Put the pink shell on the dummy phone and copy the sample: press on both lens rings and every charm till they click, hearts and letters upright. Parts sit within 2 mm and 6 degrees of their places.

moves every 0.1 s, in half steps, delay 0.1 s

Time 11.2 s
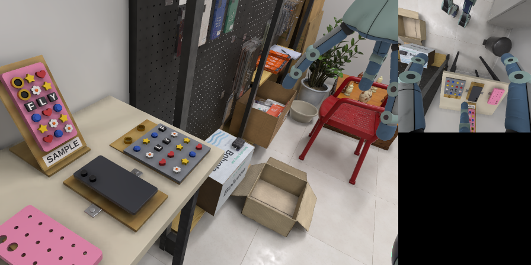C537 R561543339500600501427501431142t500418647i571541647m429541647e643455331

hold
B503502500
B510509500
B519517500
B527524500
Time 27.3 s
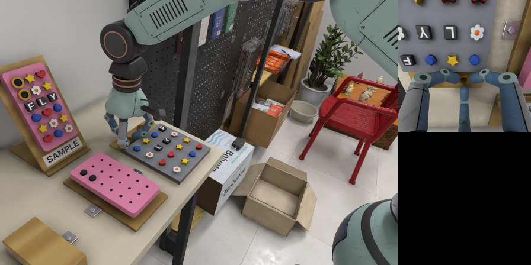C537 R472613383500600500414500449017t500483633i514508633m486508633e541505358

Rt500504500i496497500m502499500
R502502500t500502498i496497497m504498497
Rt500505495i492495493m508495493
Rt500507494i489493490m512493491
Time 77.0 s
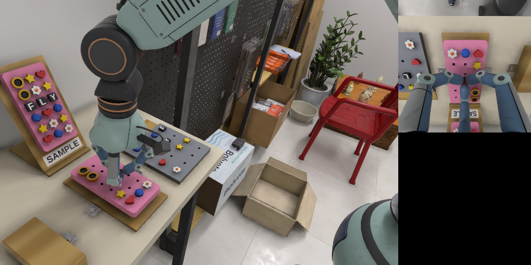C537 R476602343500600500414500449008t500489633i510506634m488507633e547488339

hold
hold
hold
R500508502
R500514502500502500500
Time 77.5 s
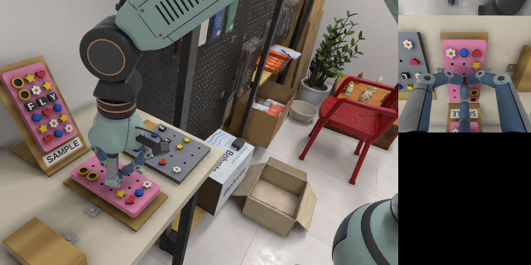C537 R476602343500600500414500449008t500489633i510506634m488507633e546488339

R500516500
R500516500
R500514500
R500510500
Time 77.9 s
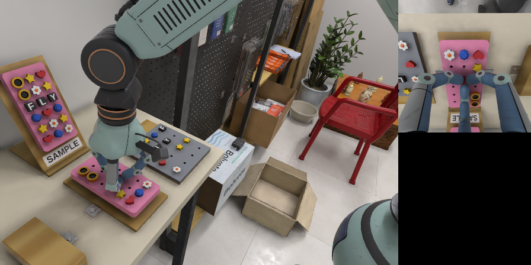C537 R476605343500600500414500450008t500489633i510506633m488507633e545490339

Rt500509494i487493489m513492489
Rt500510493i486492488m515492488
Rt500511493i484491487m516491487
hold
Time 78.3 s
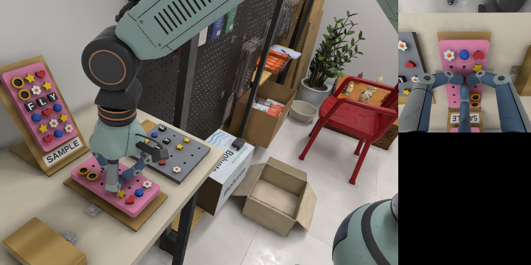C537 R476605343500600500414500450008t500489633i510506633m488507633e545490339

hold
R500502500
R500494500
R500484500
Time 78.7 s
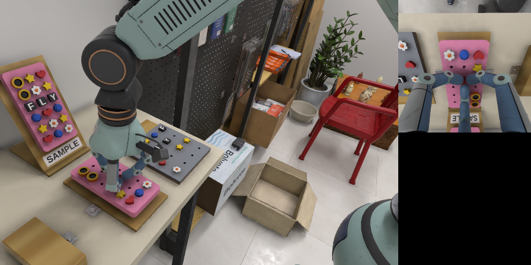C537 R476605343500600500414500450008t500489633i510506633m488507633e545490339

R500476500t500508495i488493491m512493491
R500484500
R500494500
R500500500
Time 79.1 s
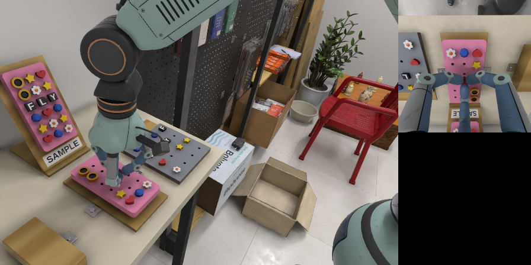C537 R476601343500600500414500450008t500489633i510506634m488507633e546488339

hold
hold
R500506500
R502514500
R502518500
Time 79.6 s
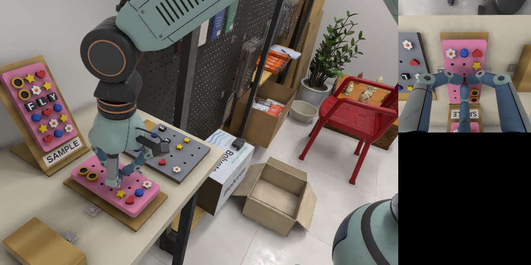C537 R476602343500600500414500450008t500489633i510506634m488507633e546488339

R500516500
R500512500
R500510500
hold
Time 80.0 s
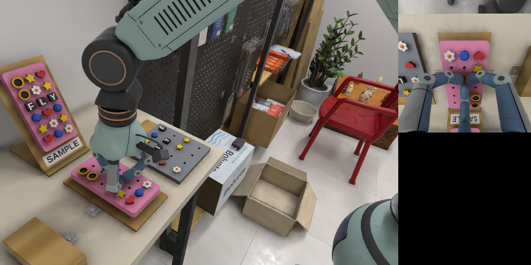C537 R477606343500600500414500450008t500489633i510506634m488507633e545490339

Ri487493490m513493490
Rt500509494i486492488m514492488
Rt500510493i485492487m516491487
Rt500508495i487493490m513493490
R500502500t500503498i495497497m505497497
R500500500t500499500i501500500m499500500
Rt500496500i503502500m497502500
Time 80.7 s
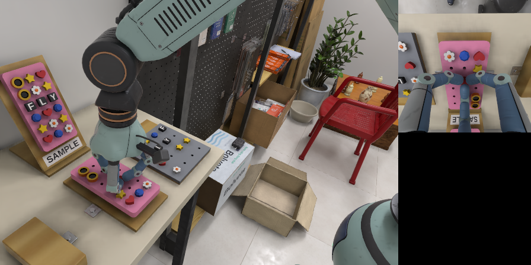C537 R477606343500600500414500450008t500489633i510506634m488507633e545490339

Rt500494500i505503500m495503500
R500492500t500491500i509505500m493504500
R501482504500498500500m495503500
R503476520500496500500i504502500m498501500
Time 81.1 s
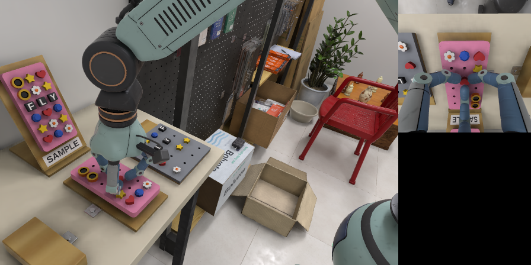C537 R477605343500600500414500450022t500481633i516509633m483510633e546489339

R508480541500494500500
R512490569500490500500i500500499
R517498589500486500500
R518506601500484500500
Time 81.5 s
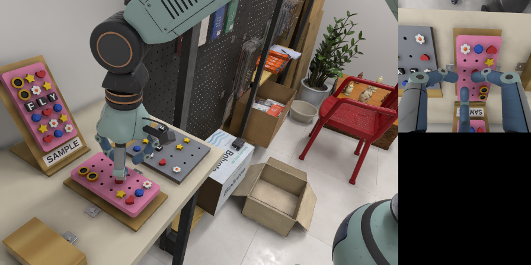C537 R478601351500600500416500446026t500479633i518511633m482511633e548488343

R518514603502484500500
R518524592502486500500
R515532579500490500500
R511532555500492500500
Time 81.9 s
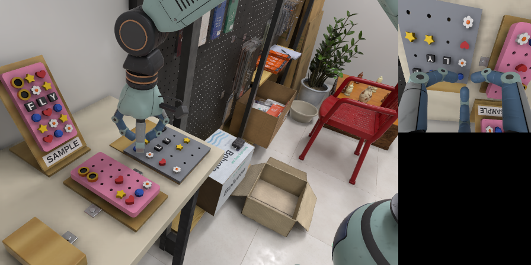C537 R482604373500600500423500436026t500478633i518510632m482510633e549490353

R506524534
R502512516502498501500
R501504504
hold
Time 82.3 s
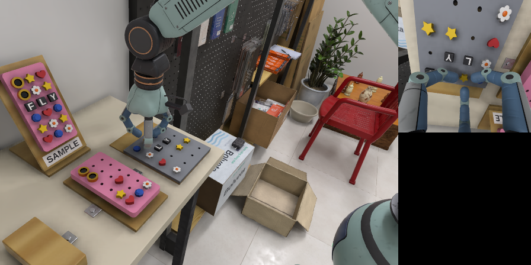C537 R484609381500600500426500433026t500478633i518511632m482510633e548494357

hold
hold
R498508500t500505500i496498500m505497500
R498516500
R500514500t500505499i496498500m505497499
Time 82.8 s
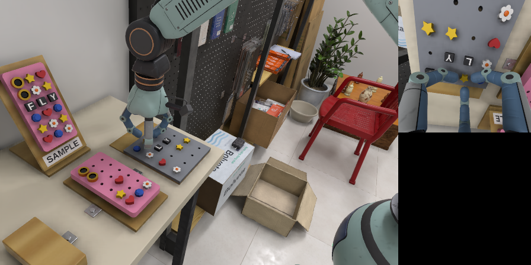C537 R483610381500600500426500433022t500481633i517510633m484509633e547495358

Rt500504499i496497500m505497499
Rt500504500i496497500m505497500
Ri496497500m501500500
Rt500498500i495498500m499500500
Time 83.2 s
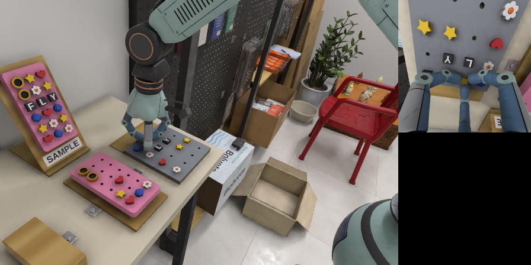C537 R483612381500600500426500433012t500485633i513507633m489507633e547495358

Rt500502498i496498497m505497496
Rt500505496i494497495m509495494
Rt500505497m509496494
R500498500t500505497i493497495m510495494
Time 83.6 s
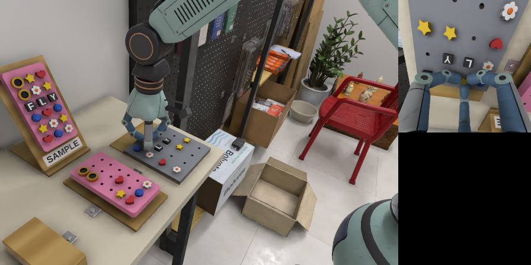C537 R483612381500600500426500433012t500485632i511506632m488507633e547495358

R500494500
R500486502t500505497m509493493
R500478498t500506496i493497495m509492492
R500464482t500505497i495498497m507493494
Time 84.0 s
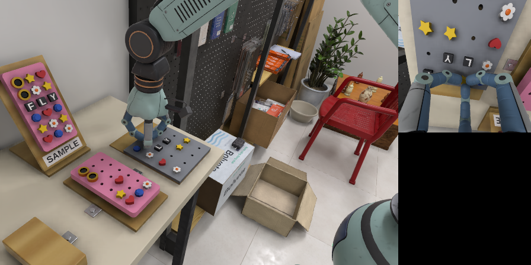C537 R483610381500600500426500433010t500486632i510506631m490508633e548494357

R501454461
R501458436
R503470415m507492493
R502484403
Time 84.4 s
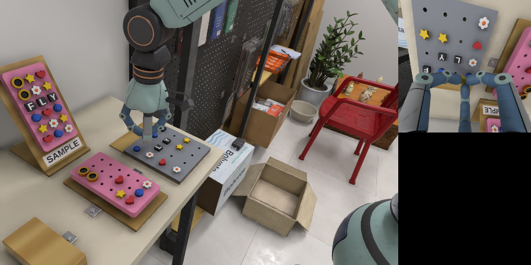C537 R484602373500600500425500433010t500486632i510506631m489508633e551488353

R502496403t500506496i495497497m508492493
R502502411
R501502428
R503504450
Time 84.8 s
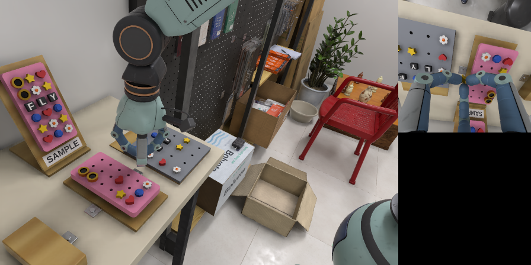C537 R484600351500600501426500433009t500486632i510506632m489505633e552483342

R503506469
R501504485t500507495i494497496m510494492
hold
hold
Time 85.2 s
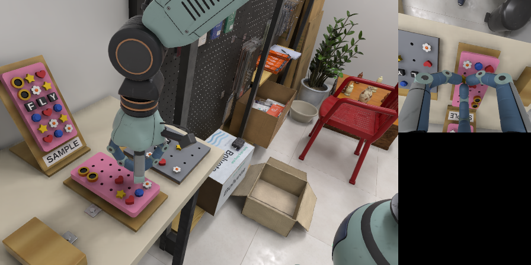C537 R485601345500600500425500433009t500486632i510506632m489505633e551483340

R500500500i494496496m511494492
hold
Rm511493491
hold
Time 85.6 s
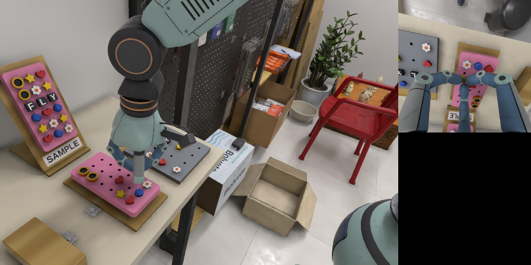C537 R485601345500600500426500433009t500486632i510506632m489506633e551483340

hold
R502508500500498498500
R504516499
R502518500
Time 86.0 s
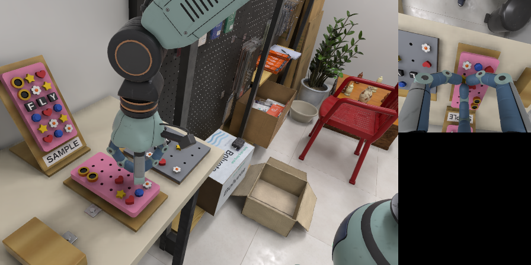C537 R485602345500600500426500433009t500486632i510506632m489506633e551483340

R500516500
R500512500t500508494m512493491
R500510500
hold
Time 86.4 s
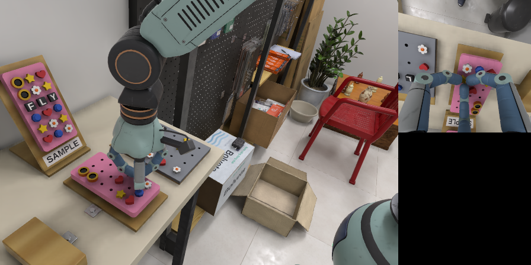C537 R485605345500600500426500433009t500486632i510506632m489506633e550485340

R500506500t500507496i490494492m512494491
Rt500502500i494497496m505498497
Rt500500505i499500503m497502504
Rt500490504i509506503m490507503
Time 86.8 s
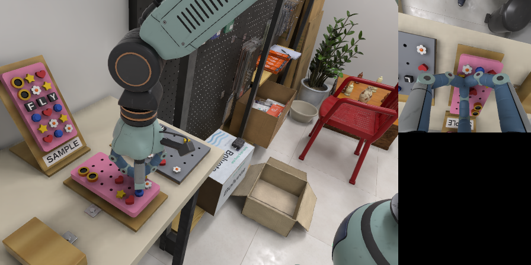C537 R485605345500600500426500433000t500491628i507503630m494503629e549485340

Rt500488504i511507502m488507503
R500502500t500486504
Rt500488504
R500502500t500490504
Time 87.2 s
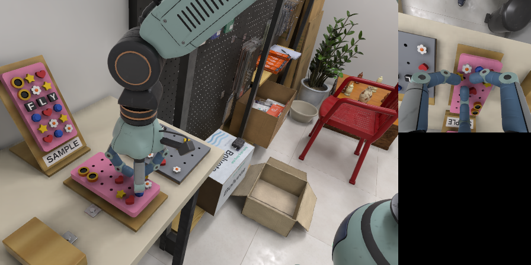C537 R485605345500600500426500433021t500482630i517510632m483509633e549485340

R500494500t500494503
R500482502
R497480515t500503500
R495484532500502500500t500505499
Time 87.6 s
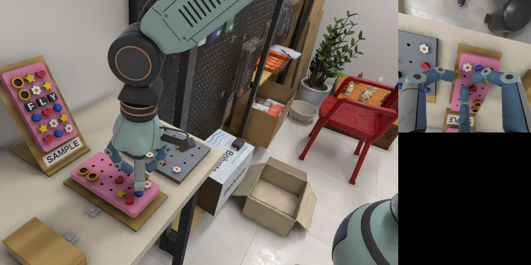C537 R485603345500600500426500433029t500474634i518510632m482510633e550484340

R490492552500504500500t500505498
R487498567500506500500t500503499
R487506577500506500500
R486512579500506502500
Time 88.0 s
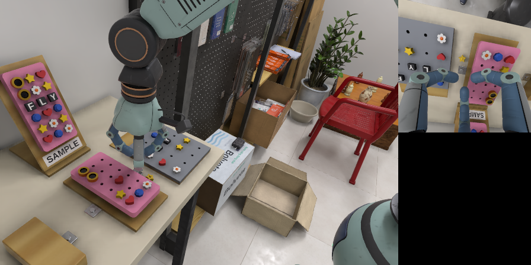C537 R483601357500600500424500435025t500479633i518510632m482510633e550485345

R488524571500506502500
R490532560500506500500
R491532541
R494524526
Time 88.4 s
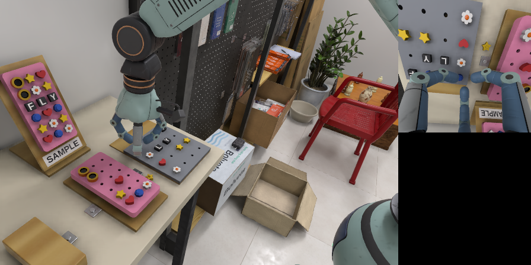C537 R480607372501600499421500438025t500480633i518510632m482510633e547492352

R498512511
R501504504
hold
hold
hold
